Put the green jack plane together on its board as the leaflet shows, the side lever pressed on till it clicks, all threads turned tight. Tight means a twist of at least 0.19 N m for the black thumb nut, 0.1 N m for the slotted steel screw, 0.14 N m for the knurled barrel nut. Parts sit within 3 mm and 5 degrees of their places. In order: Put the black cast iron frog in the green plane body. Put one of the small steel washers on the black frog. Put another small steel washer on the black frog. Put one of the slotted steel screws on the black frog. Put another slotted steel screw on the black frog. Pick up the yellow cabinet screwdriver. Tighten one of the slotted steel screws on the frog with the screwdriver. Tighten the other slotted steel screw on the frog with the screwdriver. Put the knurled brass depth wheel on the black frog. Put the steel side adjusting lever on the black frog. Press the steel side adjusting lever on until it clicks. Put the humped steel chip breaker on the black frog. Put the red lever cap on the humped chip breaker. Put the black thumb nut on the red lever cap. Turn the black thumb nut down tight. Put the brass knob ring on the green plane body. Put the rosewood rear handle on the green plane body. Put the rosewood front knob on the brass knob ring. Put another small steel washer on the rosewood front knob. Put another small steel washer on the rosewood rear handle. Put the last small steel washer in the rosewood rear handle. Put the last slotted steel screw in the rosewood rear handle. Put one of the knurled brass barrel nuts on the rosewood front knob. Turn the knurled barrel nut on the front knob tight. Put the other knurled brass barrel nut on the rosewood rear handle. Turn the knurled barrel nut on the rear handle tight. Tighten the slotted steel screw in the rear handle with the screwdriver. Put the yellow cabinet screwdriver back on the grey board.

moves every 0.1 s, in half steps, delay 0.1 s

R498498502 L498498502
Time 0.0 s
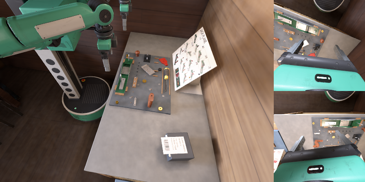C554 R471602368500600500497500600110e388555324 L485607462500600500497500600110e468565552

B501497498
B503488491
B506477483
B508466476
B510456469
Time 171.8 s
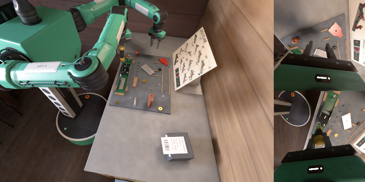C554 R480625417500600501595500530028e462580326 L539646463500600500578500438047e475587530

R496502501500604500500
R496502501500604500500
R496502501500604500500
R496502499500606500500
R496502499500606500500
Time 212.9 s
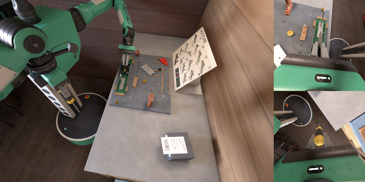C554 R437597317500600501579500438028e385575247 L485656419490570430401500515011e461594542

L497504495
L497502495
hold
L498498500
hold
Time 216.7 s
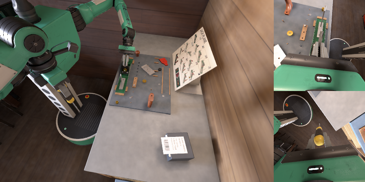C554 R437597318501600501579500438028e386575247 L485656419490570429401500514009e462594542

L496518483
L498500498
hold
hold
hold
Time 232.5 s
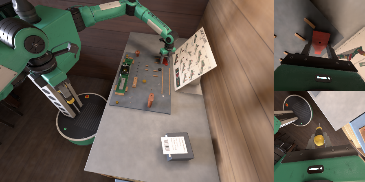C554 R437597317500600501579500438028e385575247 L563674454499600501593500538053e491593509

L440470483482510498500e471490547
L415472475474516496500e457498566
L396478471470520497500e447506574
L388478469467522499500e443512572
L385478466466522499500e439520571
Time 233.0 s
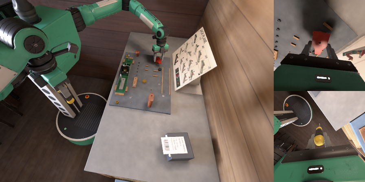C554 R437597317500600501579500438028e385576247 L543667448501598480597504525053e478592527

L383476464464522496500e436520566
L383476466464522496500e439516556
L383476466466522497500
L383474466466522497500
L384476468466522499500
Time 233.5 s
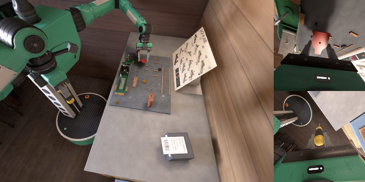C554 R437597317500600501579500438028e385575247 L515662439498588453600505505053e464596541

L393478473469520499500
L415482477474518498500
L434486482480514498500
L457490489488508499500
L477492495494504501500
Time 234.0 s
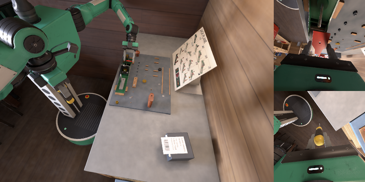C554 R437597317500600501579500438028e385575247 L488657432490573432599501487053e450601549

L490496498
hold
hold
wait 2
L496500499
L497502495498500498500
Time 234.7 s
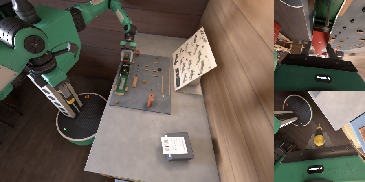C554 R437597317500600501579500438028e385575247 L487656431489571431599501486053e449601550

L497504493
L497506493
L496506491
L496506491
L495504493
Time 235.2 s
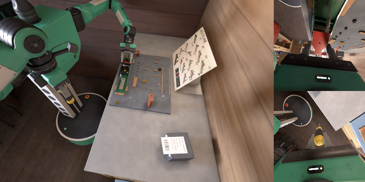C554 R437597317500600501579500438028e385575247 L486659429490571430599500486053e451601549

L497504493
L497504493
L498506491
L496506491
L495504493
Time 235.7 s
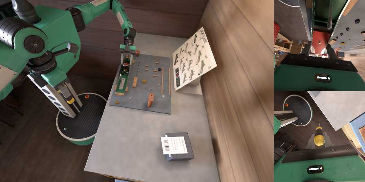C554 R437597317500600501579500438028e385575247 L486661427490571430599500486053e453601548

L497502495
hold
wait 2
L498500498500500500510
hold
hold
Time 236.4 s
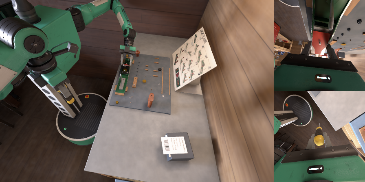C554 R437597317500600501579500438028e385575247 L486662426489571431599501486057e455601547

hold
L497494503
L497486512
L510482519503494503500
L530480521510480510500
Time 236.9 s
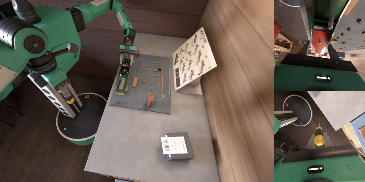C554 R437597317500600501579500438028e385575247 L486661427489571430599501486063e453601547

Re502500500 L554486516518466520500e523484487
L576496508528452529500e552476466
L592504502535440534500
L597508499537436537500
L596506501537434535500
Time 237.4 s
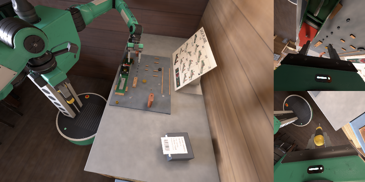C554 R437597317500600501579500438028e385575247 L506659431496585447592524531063e466596539

L594504500536432530500e575466428
L594506500534428524500e570464423
L596506501533426517500e565466420
L596506501534424514500e562472415
L594506500534426512500e559472407
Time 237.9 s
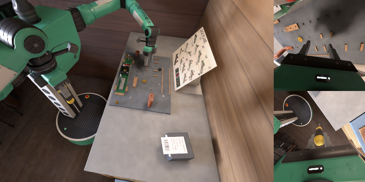C554 R437597317500600501579500438028e385575247 L530661431499596472551525583063e481588523

L584512500531430509500e553480407
L566522500525440506500e545494416
L543528501520456504500e533502434
L518528502512476501500
L503522503504490499500
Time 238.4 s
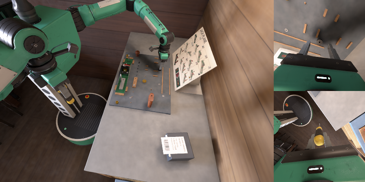C554 R437597317500600501579500438028e385575247 L551666431499600498494502600063e494584501

L498510502
L498502502500500500500
hold
hold
hold
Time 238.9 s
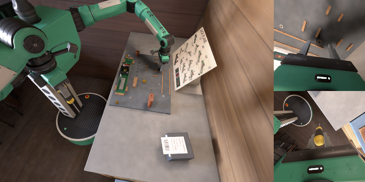C554 R437597317501600501579500438028e385575247 L551669431499600501489499599063e495585499

hold
L498504502500500500472
L498512502
L498520502
L500524500500498498500
L500522500
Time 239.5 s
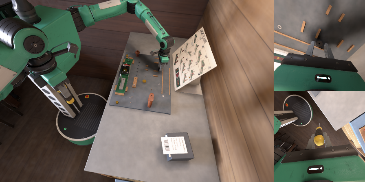C554 R437597317500600501579500438028e385575247 L551673431499600501489499599035e496587499

L498514502
L498506502
hold
hold
hold
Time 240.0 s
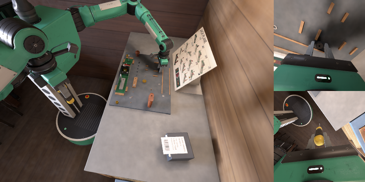C554 R437597317500600501579500438028e385575247 L551676431499600501488499599035e496588498

L498498502498500500465
hold
hold
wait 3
L498492500
L498482500
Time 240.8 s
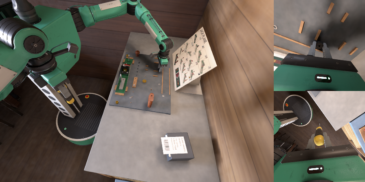C554 R437597317500600501579500438028e385575247 L551676431499600500488500599024e496589499

L485474501497490503500
L463470502490474506500e489486522
L442470504483458511500
L423476506478444516500
L411482505473434519500
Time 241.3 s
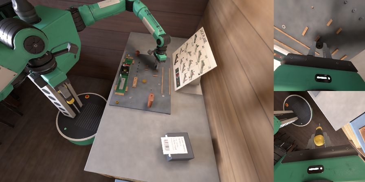C554 R437597317500600501579500438028e385575247 L540669432494599488459508591024e490586509

L407480504471428520500e447508585
L405480504473428523500e444508578
L403480503473430529500e438512578
L403480503474432533500
L405482504475436540500
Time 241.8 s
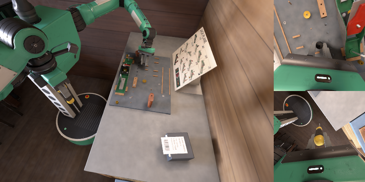C554 R437597317500600501579500438028e385575247 L517664432490591461413511548024e477588528

L405482504476438544500
L407482504476440544500
L417484504479446540500
L430486503482456535500
L449490501486468526500
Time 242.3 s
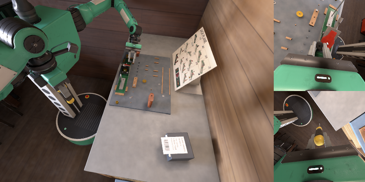C554 R437597317500600501579500438028e385575247 L491659433487575435403476492024e454597547

L467494501492480517500
L482496500496490507500
L492496500498496502500
hold
hold
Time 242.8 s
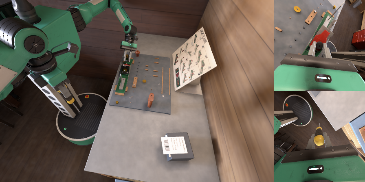C554 R437597317500600501579500438028e385575247 L487658433489571430407469483024e448599550

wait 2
L498502498
L497504495
L497506495
L497508495
L497506493
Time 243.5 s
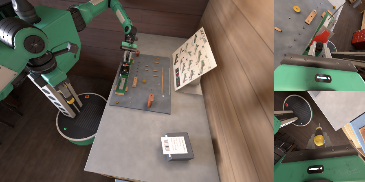C554 R437597317500600501579500438028e385575247 L487659432489571430407469483024e449599550

L496506491
L498498502
hold
L499494504
hold
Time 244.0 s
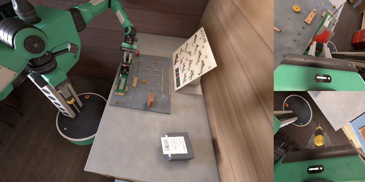C554 R437597317500600501579500438028e385575247 L487660432489571430407469483024e450599549

hold
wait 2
L498496500498498502500
L497496497
L497500495
L495504493
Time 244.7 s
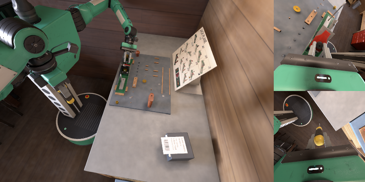C554 R437597317500600501579500438028e385575247 L487660431489570429407468483023e450599549

L496506491
L498506491
L498498500
hold
hold
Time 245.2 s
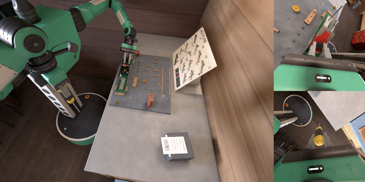C554 R437597317500600501579500438028e385575247 L487661430489570429407468483023e451599549

hold
hold
hold
L498498500493532466500
L498498500488566434500
L498498500488576424500
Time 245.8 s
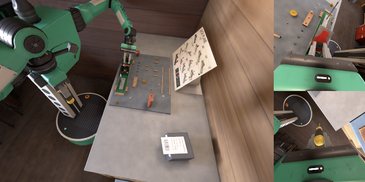C554 R437597317500600501579500438028e385575247 L487661430489570429401485500023e451599549

L498498500487576421500
L498498500487580419500
L498498500487578421500
L500498498487578421500
L500498498487576421500
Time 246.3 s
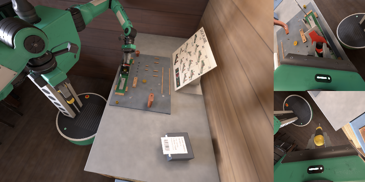C554 R437597317500600501579500438028e385575247 L486661430488570429442553562023e451601549

L500496498487576421500e502498500
L500496498487576421500
L500496498485576421500
L500496498485576421500
L500496498485578421500
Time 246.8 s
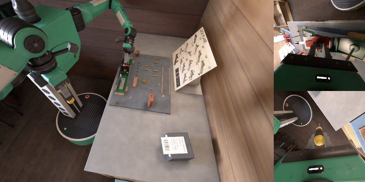C554 R437597317500600501579500438028e385575247 L486661430488571430550565557023e451601549

L500496498485578419500
L498496498485578421500e504498501
L498496498485578421500
L498496498485578421500
L498496498485578421500
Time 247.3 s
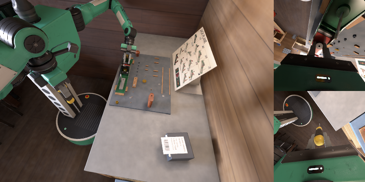C554 R437597317500600501579500438028e385575247 L486661430488571430599514498023e451601549

L498496498487578421500
L498496498487578421500
L498496498485578421500
L498496498485576421500
L498496498487576421500e504496501
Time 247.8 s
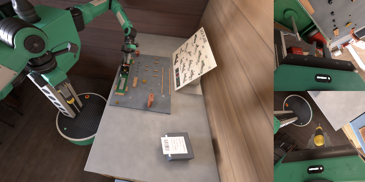C554 R437597317500600501579500438028e385575247 L487661430489571430546441434023e451603549

L497496497487576421500
L497496497485578421500
L497496497485572427500
L497496497491544455500
hold
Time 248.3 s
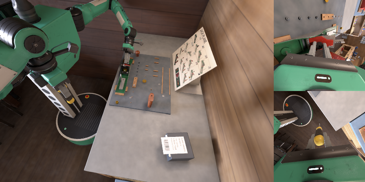C554 R437597317500600501579500438028e385575247 L487661430489571430460433438023e451602549

hold
L498496498498500500500
hold
hold
L498498500500500500500
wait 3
L498498500500500500510
hold
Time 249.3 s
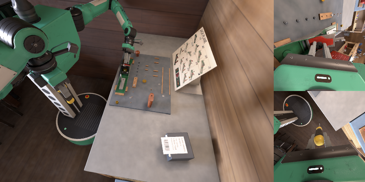C554 R437597317500600501579500438028e385575247 L487661430489571430458433439023e451602549

hold
hold
L498498500500498502500
L498498500502472527500
L496498499508440559500
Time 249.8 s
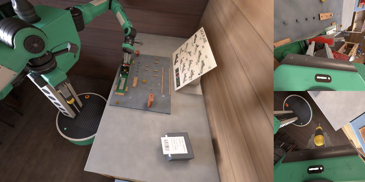C554 R437597317500600501579500438028e385575247 L487661430489570430462432438033e451602549

L496498499512426576500
L498498500513422579500
L500498500513422579500
L498498500512424576500
L498498502513422579500
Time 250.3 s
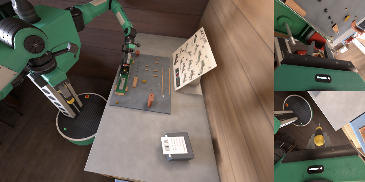C554 R437597317500600501579500438028e385575247 L487661430489570429565452442033e451603549

L498498502513422579500
L498498500513422579500
L498498500513422579500e507494497
L498498500513422579500
L498498500511422578500
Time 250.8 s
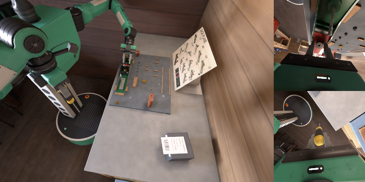C554 R437597317500600501579500438028e385575246 L487661430489570430599516500033e451602549

L498500500512424576500
L498498502513422579500
L498498500513422579500
L498498500511422578500
Re502500502 L498498500511422578500e504492499
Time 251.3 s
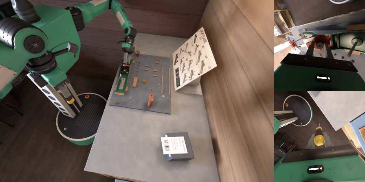C554 R437597317500600501579500438028e385575246 L487661430489570429530570565033e451602549

L498498502513422579500
L498498500513424579500
L496500499511422578500
L498498500512422576500
L498498502512424576500
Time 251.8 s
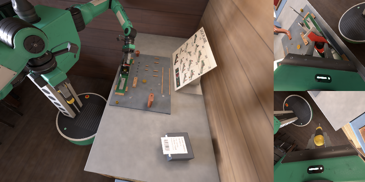C554 R437597317500600501579500438028e385575247 L487661430489570429432547557033e451601549

L498498500513422579500
L498498500513422581500
L498498500511422578500
L498498502512424574500e504494499
L498498502509448551500
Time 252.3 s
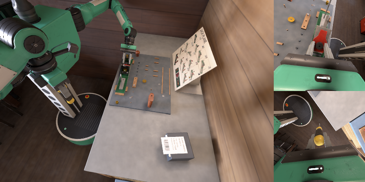C554 R437597317500600501579500438028e385575247 L487661430489570429401483499033e451601549

L498498500504480519500
hold
hold
L498498500498502500467
hold
